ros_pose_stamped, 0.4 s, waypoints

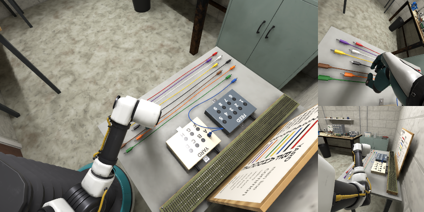R 490 -273 56, -10 -15 -98, 68 71 -18, 5, tips 18 32 106, 18 62 108, 6 43 74, -10 40 66, -22 40 59. Base. Camera 292 -471 694, 40 25 -88, 45 -89 -5
pose: {position: {x: 0.4902, y: -0.2733, z: 0.0565}, orientation: {x: -0.369, y: -0.925, z: 0.087, w: 0.020}}
gripper: {position: 0.0050}
thumb: {thumb_x: 0.0175, thumb_y: 0.0324, thumb_z: 0.1061}
index: {index_x: 0.0179, index_y: 0.0617, index_z: 0.1078}
middle: {middle_x: 0.0058, middle_y: 0.0432, middle_z: 0.0745}
ring: {ring_x: -0.0099, ring_y: 0.0399, ring_z: 0.0661}
little: {little_x: -0.0218, little_y: 0.0396, little_z: 0.0592}
base: {forward: 0.0000, left: 0.0000, turn_left: 0.000}

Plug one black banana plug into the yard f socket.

pose: {position: {x: 0.4785, y: -0.2428, z: 0.0304}, orientation: {x: -0.232, y: -0.948, z: -0.038, w: 0.213}}
thumb: {thumb_x: 0.0173, thumb_y: 0.0316, thumb_z: 0.1063}
index: {index_x: 0.0177, index_y: 0.0613, index_z: 0.1076}
middle: {middle_x: 0.0057, middle_y: 0.0433, middle_z: 0.0747}
ring: {ring_x: -0.0099, ring_y: 0.0398, ring_z: 0.0662}
little: {little_x: -0.0217, little_y: 0.0396, little_z: 0.0593}
